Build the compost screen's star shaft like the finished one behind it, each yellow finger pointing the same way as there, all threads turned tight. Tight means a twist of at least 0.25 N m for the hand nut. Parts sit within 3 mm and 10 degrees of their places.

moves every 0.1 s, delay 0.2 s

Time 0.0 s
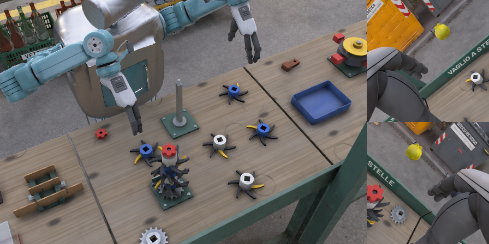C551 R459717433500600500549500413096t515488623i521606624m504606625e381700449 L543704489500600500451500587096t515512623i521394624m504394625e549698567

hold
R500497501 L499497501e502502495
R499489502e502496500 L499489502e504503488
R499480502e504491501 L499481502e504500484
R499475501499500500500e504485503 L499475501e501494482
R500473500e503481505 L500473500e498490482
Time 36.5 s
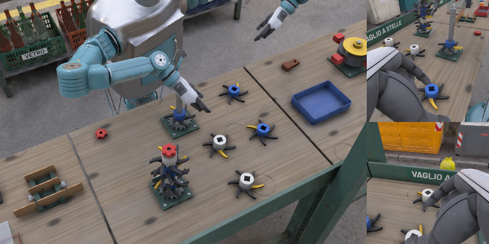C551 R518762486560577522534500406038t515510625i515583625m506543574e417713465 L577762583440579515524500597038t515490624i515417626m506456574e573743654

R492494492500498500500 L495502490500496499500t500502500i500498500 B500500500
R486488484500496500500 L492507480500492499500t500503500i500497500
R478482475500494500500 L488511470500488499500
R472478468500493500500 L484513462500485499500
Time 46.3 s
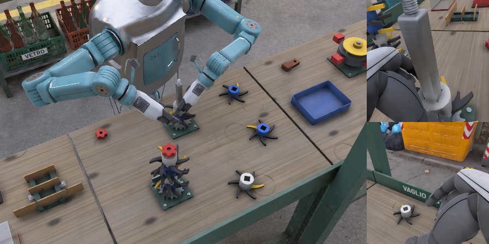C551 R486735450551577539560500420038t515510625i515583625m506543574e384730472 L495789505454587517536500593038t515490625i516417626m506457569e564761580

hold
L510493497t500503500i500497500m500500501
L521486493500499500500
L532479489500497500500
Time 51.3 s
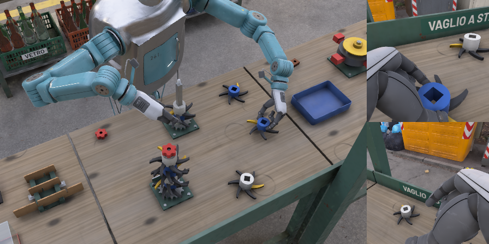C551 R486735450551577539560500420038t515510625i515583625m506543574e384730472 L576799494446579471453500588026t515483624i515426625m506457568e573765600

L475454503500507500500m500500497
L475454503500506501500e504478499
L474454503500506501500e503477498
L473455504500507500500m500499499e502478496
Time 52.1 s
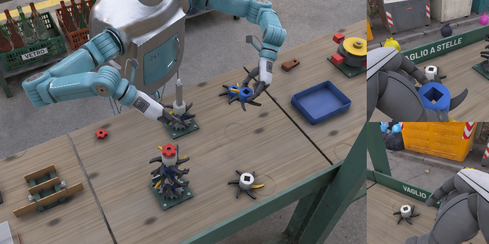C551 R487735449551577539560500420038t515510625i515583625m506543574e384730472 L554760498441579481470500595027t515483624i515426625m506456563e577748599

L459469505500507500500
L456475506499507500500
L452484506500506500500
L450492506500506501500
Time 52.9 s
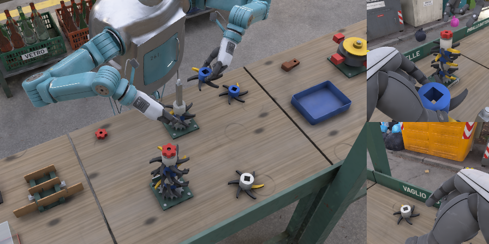C551 R487735449551577539560500420038t515510625i515583625m506543574e384730472 L515742503439579492488500599027t515483624i515426625m506456563e573736591

L463504505500505501500e492497487
L473503504
L486501502500502500500
hold
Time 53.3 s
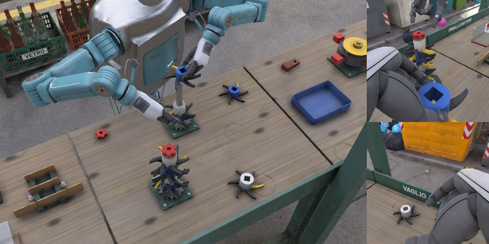C551 R486735449551577539560500420038t515510625i515583625m506543574e384730472 L498744505438578497495500600027t515483624i515426625m506456563e570734585

L501500500
hold
L500501500
L500505499
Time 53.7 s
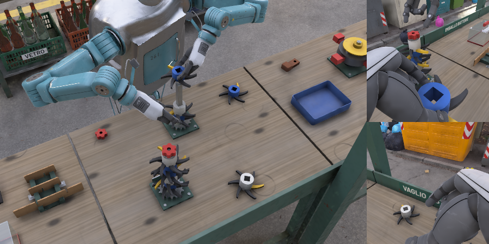C551 R487735449551577539560500420038t515510625i515583625m506543574e384730472 L495744506438578498497500600027t515483624i515426625m506456563e569734583

L500510499500501499500
L500513499
L500515500
L500517500
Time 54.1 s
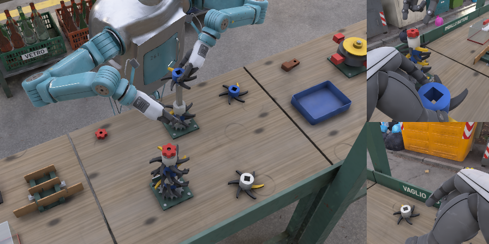C551 R486735449551577539560500420038t515510625i515583625m506543574e384730472 L495747506439579498498500600027t515483624i515426625m506456563e569735583

L501519500
L501523500
L500528500
L500534500
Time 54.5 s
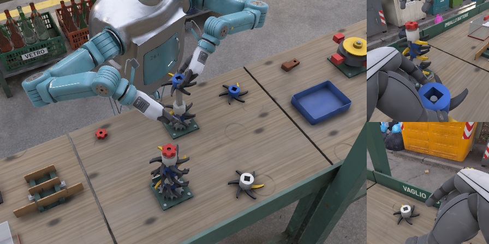C551 R486735450551577539560500420038t515510625i515583625m506543574e384730472 L495755506439579499498500600027t515483624i515426625m506456563e569740584

L500538500
L500538500e501519505
L500534500
L500525500
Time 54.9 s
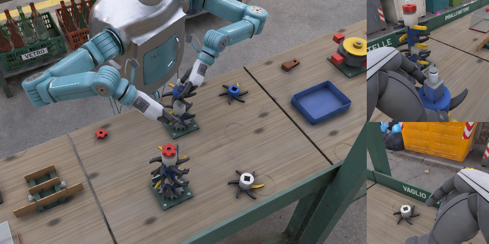C551 R486735450551577539560500420038t515510625i515583625m506543574e384730472 L495768506439579499498500600027t515483624i515426625m506456563e570749585

L500517500t501484497i502515497
L500509500t500495499i500505499
Lt500501500i500499500
Lt500501500i500499500
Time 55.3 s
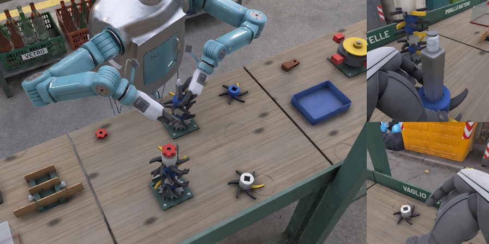C551 R486735449551577539560500420038t515510625i515583625m506543574e384730472 L495780506439579499498500600027t515483624i515426625m506456563e570755587

Lt500502500i500498500
Lt500502500i500498500
Lt500505500i500494500m500500502
Li500493500m500501506
Li500495500m500502507
Lm500501507
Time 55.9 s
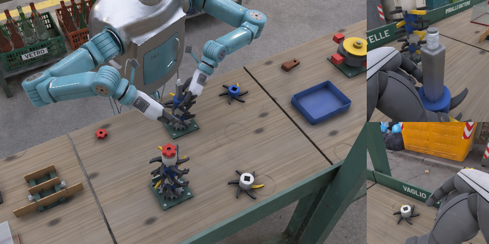C551 R486735450551577539560500420038t515510625i515583625m506543574e384730472 L495780506439579499498500600033t516487624i515422625m506456563e570755587

Lm500500505
hold
Lm500499502
hold
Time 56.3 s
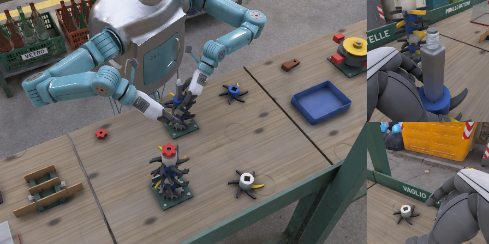C551 R486735450551577539560500420038t515510625i515583625m506543574e384730472 L495780506439579499498500600038t516490624i515417625m506457571e570755587

hold
L510494500t499503500i500496500
L521487500
L533480501500499500500
L540478504500497500500
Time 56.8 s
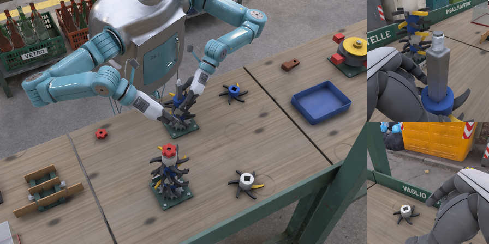C551 R486735449551577539560500420038t515510625i515583625m506543574e384730472 L498778506439579498498500600041t515492624i515415625m506456574e570754587

L543487513500495500500
L544500523500493500500
L542510530500491500500e515503550
L539515533501491500500
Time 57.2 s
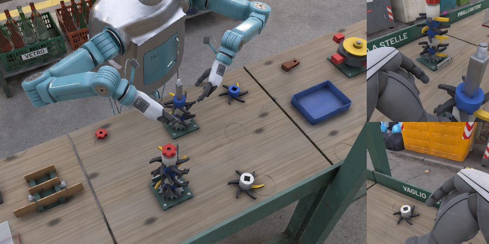C551 R486735449551576539560500420038t515510625i515583625m506543574e384730472 L515772509439579495492501600043t515493624i515413625m506456574e575751597

L538518534501492500500
L538519534500492500500
L537519535500492500500
L537518534500492500500
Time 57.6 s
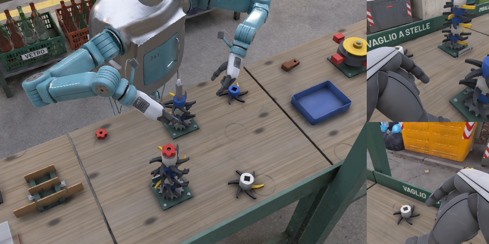C551 R486735449551576539560500420038t515510625i515583625m506543574e384730472 L532778523440579487479500598043t515493624i515413625m506456574e580753618

L537519534501491500500
L537519534501491500500
L537519534500492500500e488493542
L536519533500492500500
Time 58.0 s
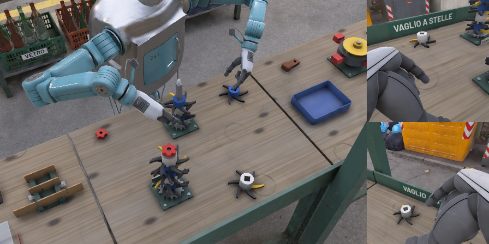C551 R486735449551576539560500420038t515510625i515583625m506543574e384730472 L548786538442579479466500594043t515493624i515413625m506456574e578755641

L534522532500492500500
L530525529501492500500
L517525518501494500500
L505521508500496500500
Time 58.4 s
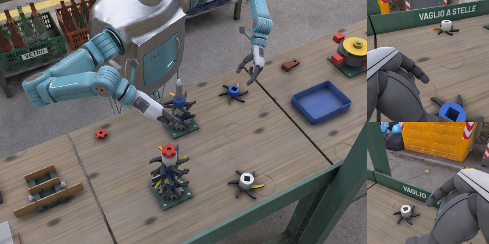C551 R486735450551576539560500420038t515510625i515583625m506543574e384730472 L563795552445579472455501589043t515493624i515413625m506456574e572753658

L499513502500498500500
hold
hold
hold
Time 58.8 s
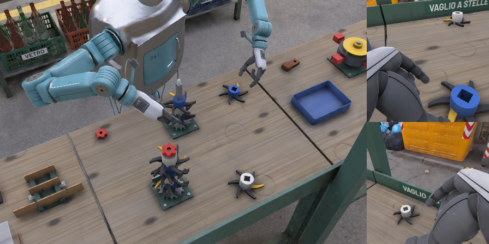C551 R486735449551577539560500420038t515510625i515583625m506543574e384730472 L566803555446579469451500587043t515493624i515413625m506456574e570753662

L494502496
L487504492
L481507489
L479510487t500497500i500503500
L481512488t500495500i500506500
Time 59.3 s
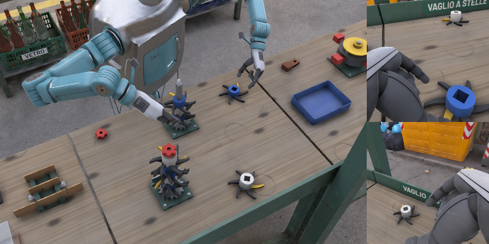C551 R486735450551577539560500420038t515510625i515583625m506543574e384730472 L563804554446579470451500587043t515493624i515413625m506456574e570754661

L484512490t500495500
L489511494t500496500i500505500
L494509497t500497500i500505500
L497505499t500497500i500505500
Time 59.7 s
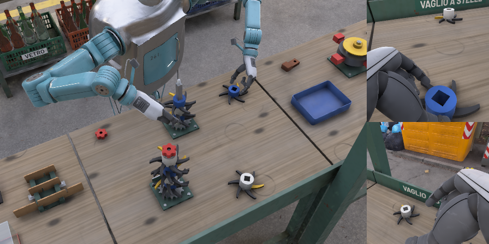C551 R486735450551577539560500420038t515510625i515583625m506543574e384730472 L555808549446579470451500587037t515489624i515418625m506456574e572758656

Lt500496500i500505500
Lt500496500i500505500
Lt500496500i500505500
Lt501497500i501503500
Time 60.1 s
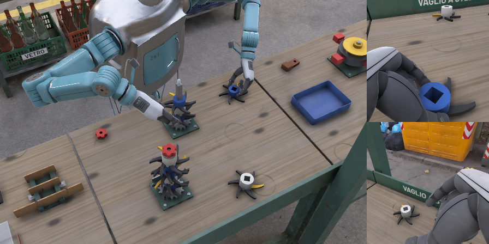C551 R486735450551577539560500420038t515510625i515583625m506543574e384730472 L553811548446579470451500587030t515485624i515424625m506456574e572760655

Lt501490499i501510499m500500498
Lt502482497i502517496m500500497
Lt502480496i502519495m500500497
L500498499t501479496i502520495m500500497
L500488499m500500497
L500476499500501500500m500500497
L496464496500504500500t502479496m500500497e504487498
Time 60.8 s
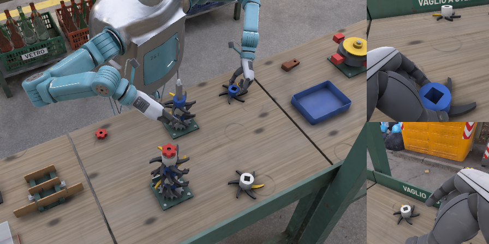C551 R486735450551577539560500420038t515510625i515583625m506543574e384730472 L553811548446579470451500587026t515483624i515427625m506456570e572760655

L490455492500507500500e507485491
L485451489500509500500m500500497
L483451487500509500500
L483451486500508500500m500500497
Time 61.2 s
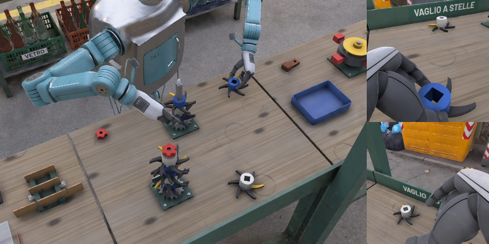C551 R486735450551577539560500420038t515510625i515583625m506543574e384730472 L551796546445579473455500589027t515483624i515427625m506456567e573755654

L482451486500508500500
L481451486499509500500
L481452485499509500500e508483468
L479454484500508500500e507481465
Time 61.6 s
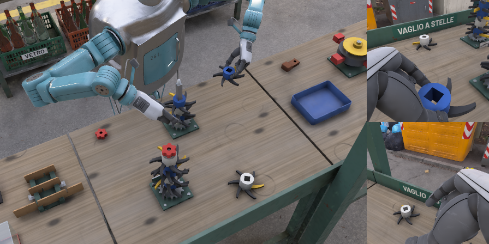C551 R486735450551577539560500420038t515510625i515583625m506543574e384730472 L544775541442579480467500594027t515483624i515427625m506456563e578751644

L476455482500508501500e505480461
L473459479500508501500
L470464476499508500500
L464473473499509500500
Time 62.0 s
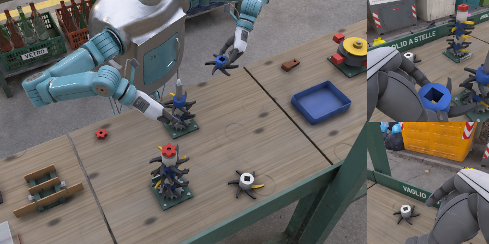C551 R486735450551577539560500420038t515510625i515583625m506543574e384730472 L536757535440579486478500598027t515483624i515427625m506456563e581743629

L459483471499509500500
L457492469500508500500
L457498469500508500500e485490453
L458501469499508500500e483492457
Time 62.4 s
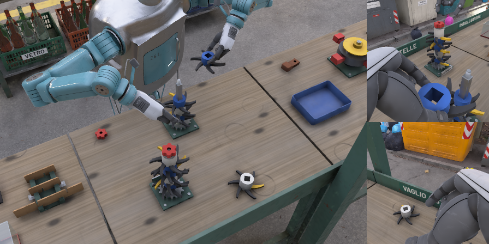C551 R486735450551577539560500420038t515510625i515583625m506543574e384730472 L519743523439579495493501600027t515483624i515427625m506456563e579736608

L461503471499507500500
L468503477499506500500
L477503483499504500500
L488502491
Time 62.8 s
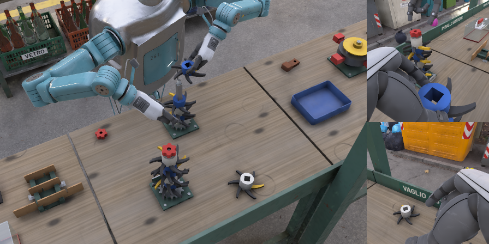C551 R486735449551577539560500420038t515510625i515583625m506543574e384730472 L501743510439579503505500600027t515483624i515427625m506456563e572733589

L497500497500500501500
hold
L501500501
L500501501
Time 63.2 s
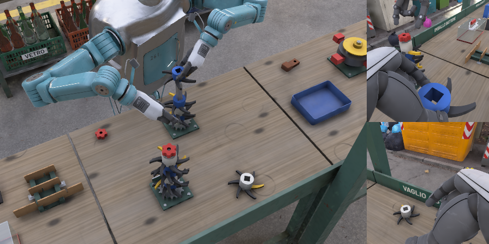C551 R486735450551577539560500420038t515510625i515583625m506543574e384730472 L495744505439579505508501600027t515483624i515427625m506456563e568733582

L500505500
L500509500501501501500
L500513500
L500516500
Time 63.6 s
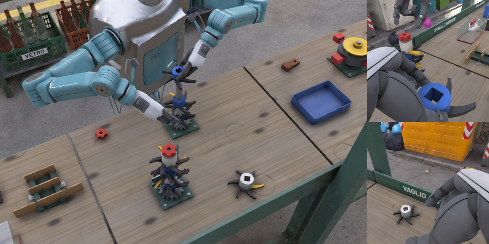C551 R486735450551577539560500420038t515510625i515583625m506543574e384730472 L495745506439579504508501600027t515483624i515427625m506456563e568734582

L500517500
L500518500
L501523500
L501529500e503513504
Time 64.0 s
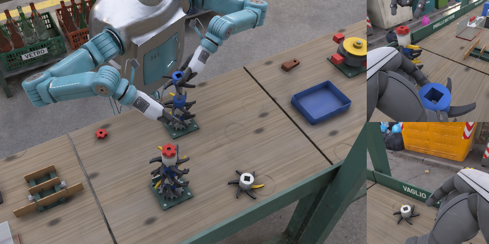C551 R486735450551577539560500420038t515510625i515583625m506543574e384730472 L495751506438578506509500600027t515483624i515427625m506456563e569738583

L500532500
L500532500
L500526500
L500518500t501484497i502515497m500499500
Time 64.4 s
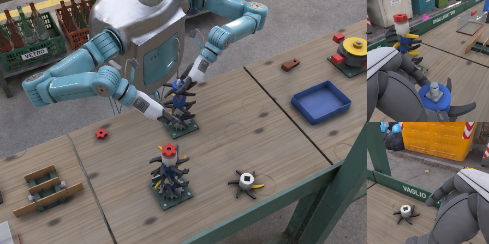C551 R486735449551577539560500420038t515510625i515583625m506543574e384730472 L495763506438578506509500600027t515483624i515427625m506456563e570744584

L500509500t500495499i500505499
Lt500501500i500499500m500501500
Lt500501500i500499500m500501500
Lt500502500i500498500
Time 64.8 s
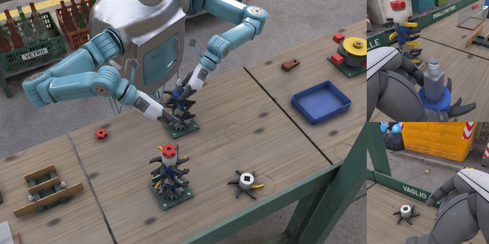C551 R486735449551577539560500420038t515510625i515583625m506543574e384730472 L495771506438578506509500600028t515484624i515427625m506455563e570749585

Lt500502500i500498500
Lt500505500i500494500m500500502
Lt500505500i500493500m500500506
Lt500503500m500500507
Lm500500506
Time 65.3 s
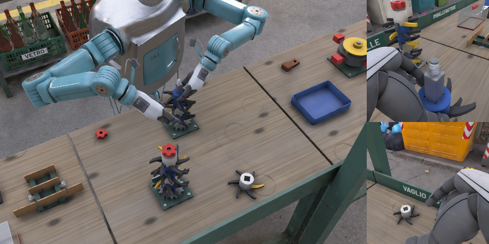C551 R486735450551577539560500420038t515510625i515583625m506543574e384730472 L495771506438578506509500600035t515488624i515421625m506456564e570749585

Lm500500505
Lm500500504
hold
hold
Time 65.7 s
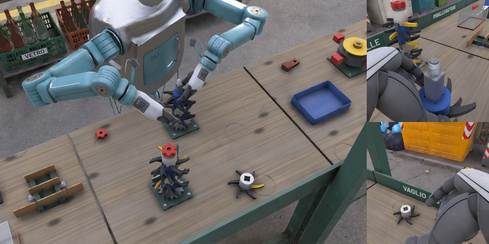C551 R486735450551577539560500420038t515510625i515583625m506543574e384730472 L495771506438578506509500600038t515490624i515417625m506457572e570749585

R508504500500503500500t500497500i500503500 L509495499
R517508499500508500500 L519488499
R527513499500513501500 L529481498
R533517499500516501500 L535478499
R536520499499518500500 L539481508
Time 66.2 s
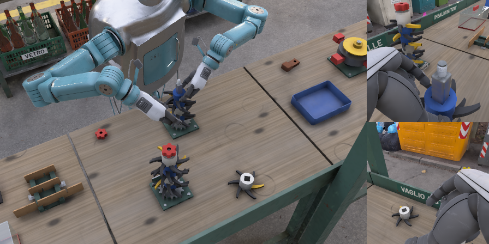C551 R490736449553577536556500417041t515509625i515586625m506543574e386729471 L499769505438578506509500600038t515490624i515417625m506457574e571748586

R537521500499518500500 L539487520
R536521500500518500500e535479492 L536494531e515499536
R535522500500519500500 L532499537
R535524499500519500500 L530501539
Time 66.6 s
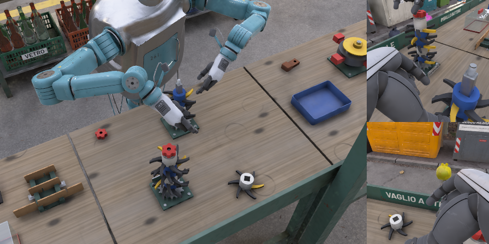C551 R505744448560577521534500406042t515508625i515586625m506543574e396723467 L515761509438578505509500600038t515490624i515417625m506457574e575747594

R534526499500519500500 L529502540
R532528499500519500500 L529502540
R530530500500518500500 L529502540
R527533500500518500500 L528502538e501500542
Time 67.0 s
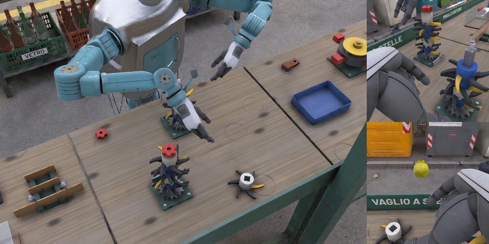C551 R520755447563578505507500400042t515508625i515586625m506543574e415716465 L528761525438578505509501600038t515490624i515417625m506457574e580748613

R523536500500519500500e552505505 L526502535
R518539501500519500500 L521501528
R513540501500518500500 L515501521
R510542500500518501500 L508501511
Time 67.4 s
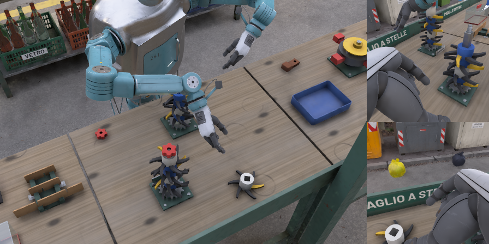C551 R532769447561578488480500402042t515508625i515586625m506543574e438716465 L540762542438578505509501600038t515490624i515417625m506457574e580749631

R511541499500518501500
R512540498500518500500
R513537496500517500500
R511528495500513500500
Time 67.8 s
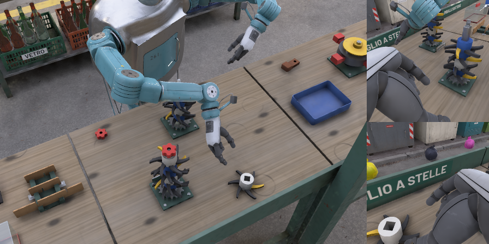C551 R537785446556579474458500409042t515508625i515586625m506543574e456725469 L544762548438578505509500600038t515490624i515417625m506457574e579749637

R509519495500509500500
R505509497500505500500
hold
R500500500
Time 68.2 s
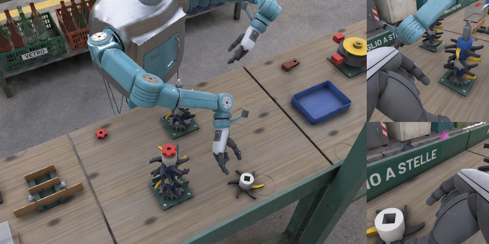C551 R542800444548579462437500422042t515508625i515586625m506543574e469736475 L544762548438578506509500600038t515490624i515417625m506457574e579749637

hold
R501501499
R506502495
R511504491
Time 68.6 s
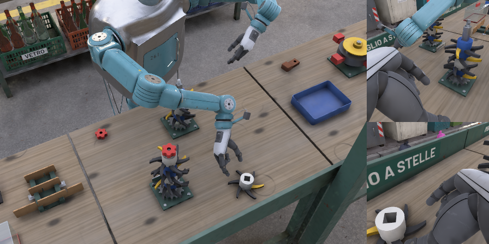C551 R542800444548579461436500423042t515508625i515586625m506543574e470736476 L544762548438578506509500600038t515490624i515417625m506457574e579749637

R516507487
R518510485t500502500i500497500
R517511486t500504500i500495500
R514512489t500504500i500495500
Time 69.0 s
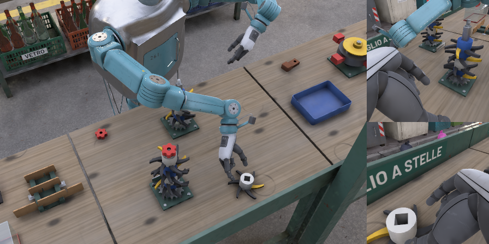C551 R548803439547579461436500423042t515508625i515586625m506543574e473739478 L544762548438578506509500600038t515490624i515417625m506457574e579749637

R509511493t500504500i500495500
R505509496t500503500i500495500
R502505498t500503500i500495500
Rt500503500i500495500
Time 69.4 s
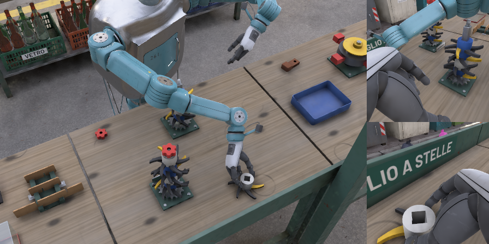C551 R553808435547579461436500423034t515512625i515580625m506543574e479746483 L544762548438578506509500600038t515490624i515417625m506457574e579749637

Rt500504500i500495500
Rt500504500i500495500
Rt500503500i500497500
Rt500510498i501490498m500500498
Rt501518497i502483496m500500497
Rt501520496i502481495m500500497
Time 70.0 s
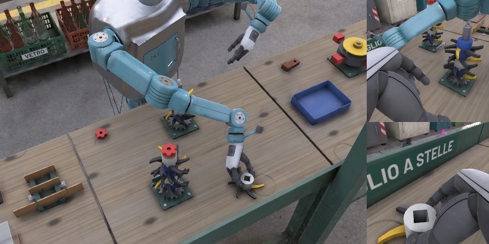C551 R553808435548579461436500423029t515515625i515575626m506543574e479747484 L544762548438578506509500600038t515490624i515417625m506457574e579749637

R500499500t501521496i502480495m500500497
R500490500500499500500m500500497
R500480500500496500500m500500497
R500473501500490500500t502521496m500500497
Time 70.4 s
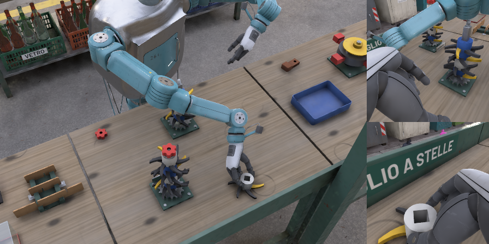C551 R553808435548579461436500423027t515517624i515573625m506543571e479747484 L544762548438578506509500600038t515490624i515417625m506457574e579749637

R500471503500485500500
R500470507500482500500m500500497
R501470511500481500500
R501471512500481500500
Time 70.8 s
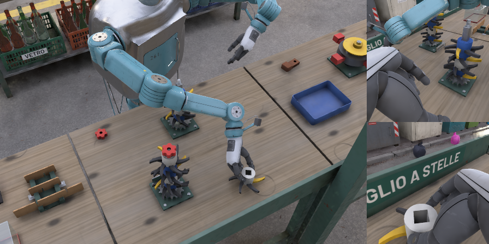C551 R553798436552579468447500415027t515517624i515573625m506544567e473739478 L544762548438578506509500600038t515490624i515417625m506457574e579749637

R502471512500482500500m500501498e477476490
R502471512500482500500
R502471513500481500500
R502472513501481500500
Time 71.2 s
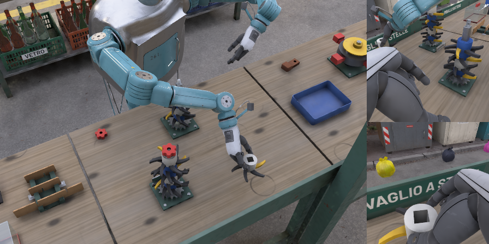C551 R554787440559579481470500405027t515517624i515573625m506544565e463728472 L544762548438578506509500600038t515490624i515417625m506457574e579749637

R502472512501481500500
R503471512500481500500
R503471513500482500500
R503471513500482500500
